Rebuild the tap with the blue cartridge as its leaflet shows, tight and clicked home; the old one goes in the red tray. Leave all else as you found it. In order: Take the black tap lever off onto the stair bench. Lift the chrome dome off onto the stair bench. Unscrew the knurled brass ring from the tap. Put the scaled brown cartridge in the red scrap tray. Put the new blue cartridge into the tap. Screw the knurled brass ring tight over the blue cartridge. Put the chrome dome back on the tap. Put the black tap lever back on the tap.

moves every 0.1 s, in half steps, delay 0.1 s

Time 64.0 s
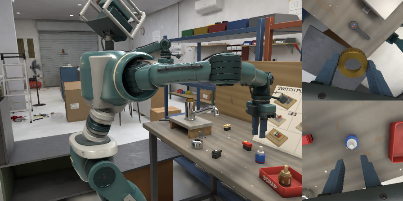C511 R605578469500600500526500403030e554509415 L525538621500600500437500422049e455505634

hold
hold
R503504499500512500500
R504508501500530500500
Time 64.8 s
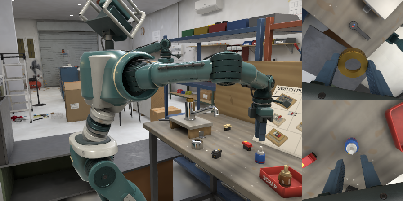C511 R607581469500600500481500402030e555509417 L525538621500600500437500422049e455504634

R509524501501578498500
R506526499500556500500
R502530501500532500500
R500532500
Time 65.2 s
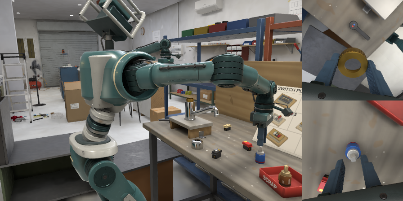C511 R609587469500600500436500424030e556511419 L525538621500600500437500422049e455504634

R500528500
R498522499
hold
R500504500
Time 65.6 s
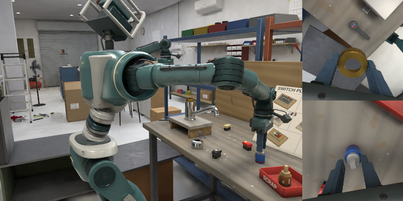C511 R609592469500600500434500425030e557512420 L525538621500600500437500422049e455504634

hold
R500500500
hold
R499498497
R499498497500500500470
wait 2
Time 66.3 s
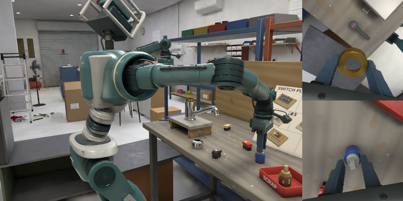C511 R609592468500600500434500425024e557513420 L525538621500600500437500422049e455504634

hold
hold
hold
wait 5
R500492500
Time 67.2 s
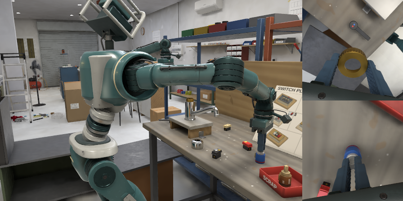C511 R609592469500600500434500425009e557513420 L525538621500600500437500422049e455504634

R500482500
R500468500
R498454503500498500500e493480493
R492432516500492500500
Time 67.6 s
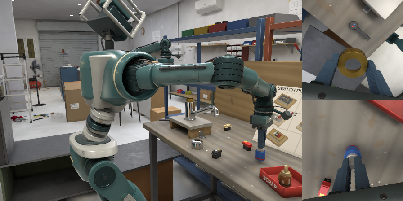C511 R609587468500600500434500425009e556512419 L525538621500600500437500422049e455504634

R483416534500486500500
R472410554500478500500
R463412571500472500500
R457420584500470500500
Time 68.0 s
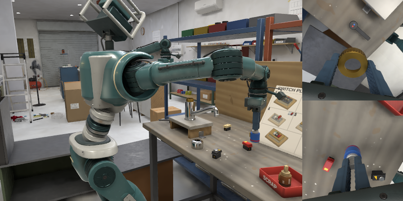C511 R604570477500600501444501417009e556506419 L525538621500600500437500422049e455505634

R453428591499470502500e517460544
R450436594499470502500e519458555
R449440596500470500500e518462560
R447446599500468500500e516466563
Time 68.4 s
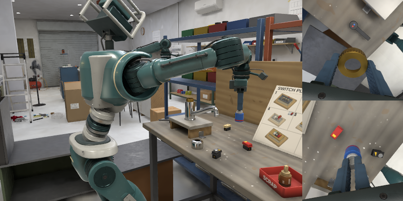C511 R594555496500600500464500407009e559498428 L525538621500600500437500422049e455504634

R446450601500468500500e515466572
R446454601500470500500e512468577
R445458603502470501500e508468584
R447460604502470501500
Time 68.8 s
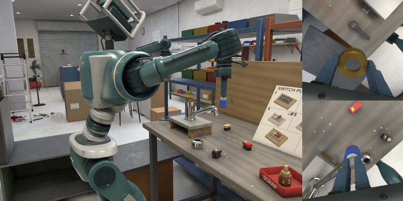C511 R583544518500600500486500401009e562491443 L525538621500600500437500422049e455504634

R446462605500470500500
R443468606500470500500
R445474607502468501500
R443478609502470501500e481486602
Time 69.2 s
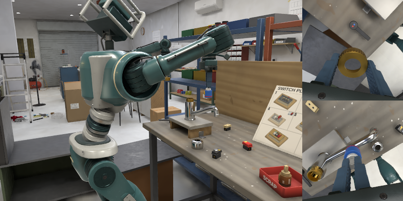C511 R571537540500600500508500400009e562486463 L525538621500600500437500422049e455504634

R445484607500470500500e473488604
R445494603501470498500e470498597
R451508590503470499500e472508587
R465520565502476501500
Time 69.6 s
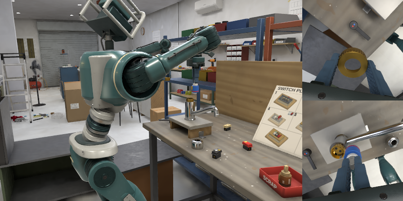C511 R559535563500600500530500405009e557484485 L525538621500600500437500422049e455504634

R479526539500482500500
R491528518
R498522506
R500512500
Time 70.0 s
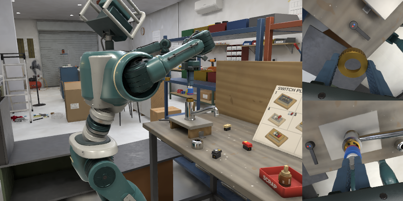C511 R555540570500600500541500409009e554487495 L525538621500600500437500422049e455505634

hold
R500500500
R500500500
R500502500
R500510500500498500500
R502522501
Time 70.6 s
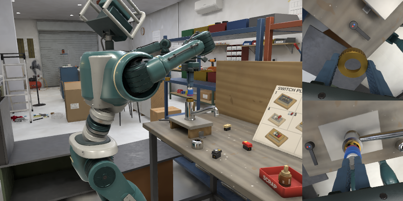C511 R555541570500600500540500409009e555488495 L525538621500600500437500422049e455505634

R502530501
R500530500
R498530499
R498528499
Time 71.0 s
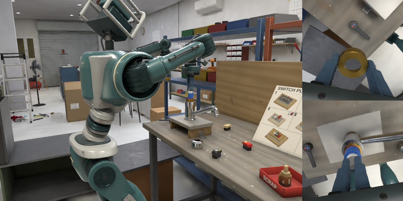C511 R555547571500600500541500409009e556491495 L525538621500600500437500422049e455505634

R500524500
R500518500
R500510500
hold
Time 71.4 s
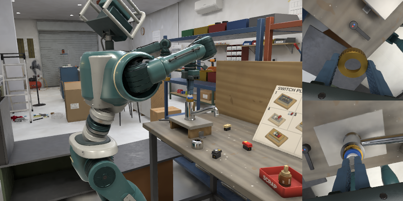C511 R555552570500600500541500409009e557493495 L525538621500600500437500422049e455505634

hold
R500502500500500500521
R500500500
hold
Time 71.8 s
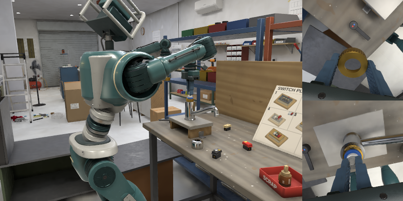C511 R555552570500600500541500409016e557493495 L525538621500600500437500422049e455505634

R500496500
R500490500
R500480500500500500540
R499468497500500500540
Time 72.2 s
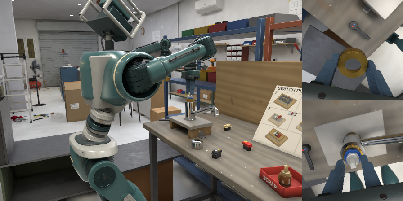C511 R555551570500600500541500409034e557493495 L525538621500600500437500422049e455505634

R499462490500500500537 L501500498
R500468464 L508502484
R499480432 L521504464
R497502402e529484404 L539506432
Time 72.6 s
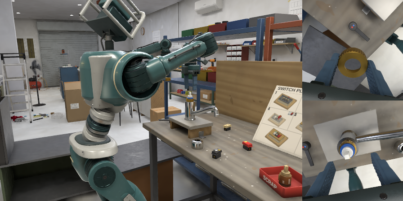C511 R555544565500600500541500409070e557489492 L526538619500600500437500422049e455505634

R494524384e530494388 L552506410
R493544379e527508386 L560508393
R494554381499498502500e520520389 L563508388
R495564387e514528394 L565508385
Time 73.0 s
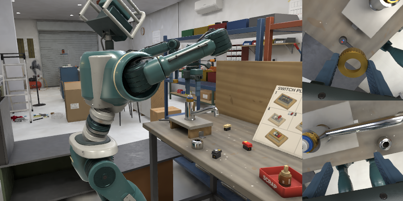C511 R554550542501600500541500409076e563488470 L538540599500600500437500422049e468503629

R495572394e510536401 L564510387
R494584403e505540412 L560518393
R493592412e501544422 L553528408
R495596427500498500500e499548440 L536538438
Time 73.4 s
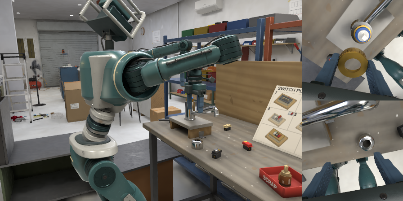C511 R553566520500600500542500409076e565495449 L551543576500600500437500422049e486502616

R497596446e500546460 L519544467
R497580467 L507546490
R498560484 L501546498
R499542494 L499536502
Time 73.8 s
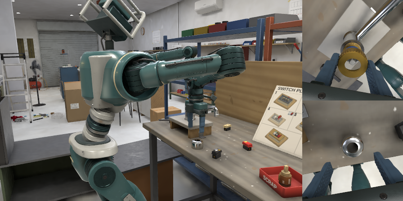C511 R552585510500600500543500410076e565505440 L554552569500600500437500422049e492506611

R498528499 L499524502
R500512500 L500512500
L500504500
hold
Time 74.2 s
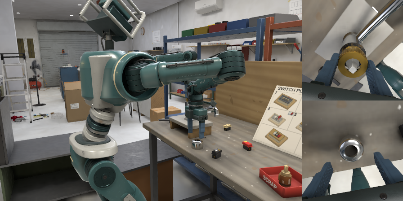C511 R552590509500600500543500409076e566508440 L554557569500600500437500422049e492509612

hold
R500500500
R500502500
R507510504 L500502500
R513522506 L500504500
R513536506 L499506502
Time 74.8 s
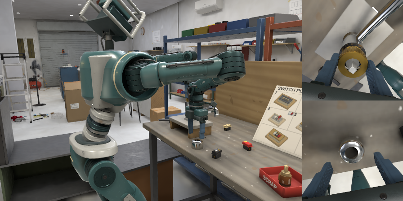C511 R553591510501600500542500409076e566508441 L554557569500600500437500422049e492509612

R507546504 L500506500500496500500
R503544502502500501500 L502506501500478500500
R500538500 L503502499500456500500
R498528499 L501500498500446500500e501494498
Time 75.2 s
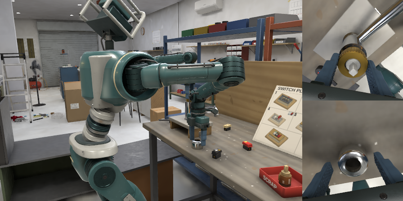C511 R555600511500600500542500409076e567513443 L554558570500600500446500416049e492510612

R500518500 L499500497500444500500
R500508500 L497500498500444500500
L496498499500444500500
L499498502500442500500
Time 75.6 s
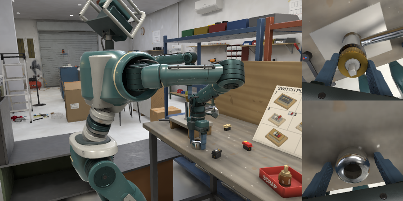C511 R555604510500600500542500409076e567515444 L554559569500600500484500401049e492509612

L501498503500442500500e501492498
L502500501500444500500
L501500498500448500500
L501500498500466500500
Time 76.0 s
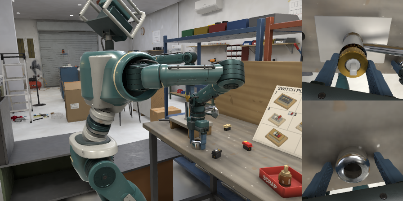C511 R554604510500600501542501409076e567515444 L554558569500600500526500403049e492509612

hold
hold
hold
R502500501499500502460 L498504499
R503500499497500501460 L500508500500504500500
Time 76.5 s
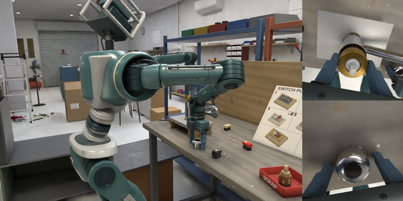C511 R555603511500600501542501409076e567515444 L554558569500600500535500406049e492509611

R501500498498500499460 L500506500500528500500
R498500499500500500460 L500502500500558500500
R500502500500500500460 L500502500500590500500e500500500
R500500500500500500490e501494503 L500502500500610500500
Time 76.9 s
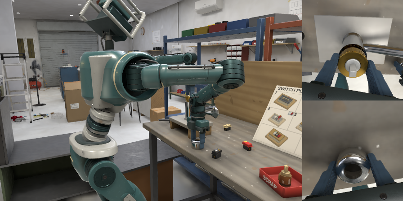C511 R555603510500600500542500409054e567515444 L554559569500600500515500401049e492510612

R500494500500500500490 L500502500500618500500
R500484500500500500490 L500502500500618500500
R500470500 L501502498500620500500
R500456500 L499502497500620500500e500504500
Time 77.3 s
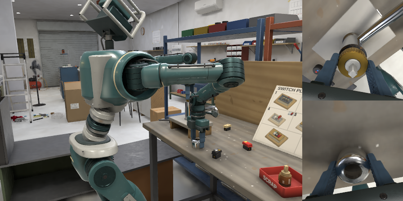C511 R555602510500600500542500409054e567514444 L554559569500600500438500422049e492510612

R504434501 L499502497500620500500
R504414501 L499502497500620500500
R511396502 L499502497500620500500e501502498
R517388504e485446479 L499502497500620500500
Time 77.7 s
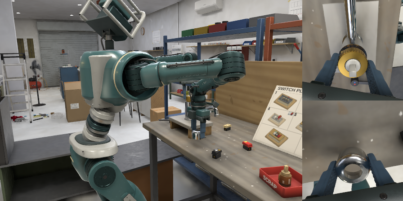C511 R555588511500600500542500409054e566508441 L555559570500600500400500497049e492511612

R527384506500502500500 L498502496500620500500
R538386508 L497502498500620500500
R551394509 L497502498500620500500e499506502
R560400510 L497502498500620500500
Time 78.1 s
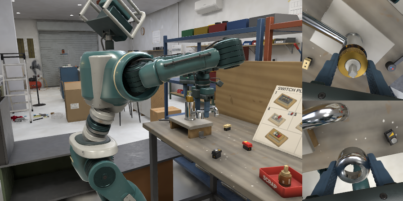C511 R561564512500600500542500409054e563498437 L555559570500600500434500575049e493512611

R559406512498502499500 L497502498500620500500e500498500
R553414511 L497502498500616500500
R536432507 L496502499500596500500
R521454504 L496502499500570500511
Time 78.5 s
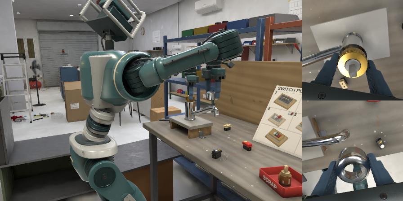C511 R572544514500600500541500409054e561491439 L555559569500600500513500599049e493512611

R508478503 L496502499500540500500
Re498490503
hold
hold
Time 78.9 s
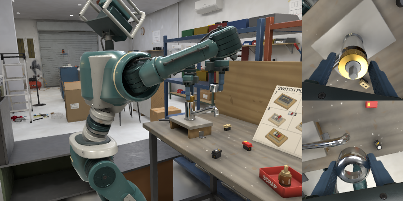C511 R575538515500600500541500409054e561489441 L554560569500600500546500589060e492513612

hold
L500500500500472500500
L500500500500442500500
L500500500500414500500e501492498
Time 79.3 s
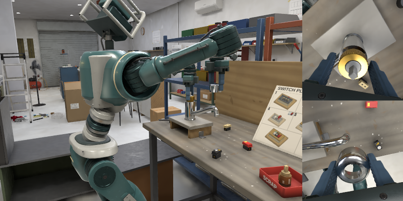C511 R575538514500600500541500409054e561489441 L554560569500600500539500592060e493513612

L500500500500396500500
L502498501500388500500
L500500500500386500500
L500500500500386500500e500496500
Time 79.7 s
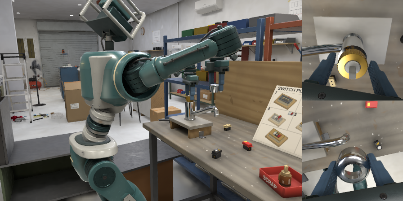C511 R575538514500600500541500409054e561489441 L554560569500600500470500595060e492512612

L500500500500386500500
L500500500500386500500
L500502500500384500500e501494498
L500500500500386500500
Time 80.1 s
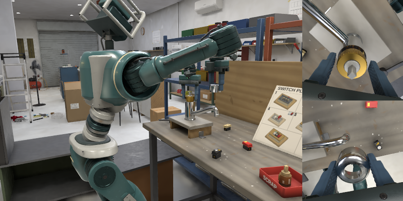C511 R575538514500600500541500409054e561489441 L554560569500600500409500542060e492512612

L500498500500386500500
L500498500500386500500
L500500500500386500500e501492498
L500500500498386499500
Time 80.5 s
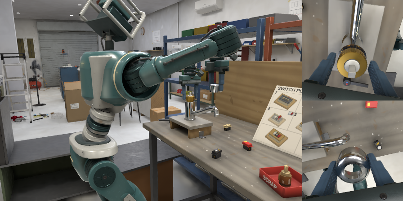C511 R575538514500600500541500409054e561489441 L554559569500600501408500460060e492511611

L500500500498386499500
L500500500499386502500
L500500500499386502500e501492498
L500498500500384500500
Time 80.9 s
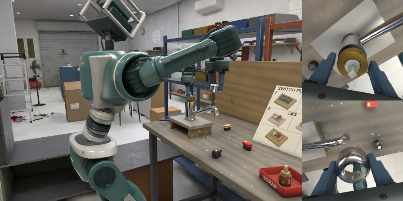C511 R575538514500600500541500409054e561489441 L554560569500600500468500405060e492510612

L500498500500384500500
L500500500500386500500
L500502500500386500500e501494498
L500500500500386500500
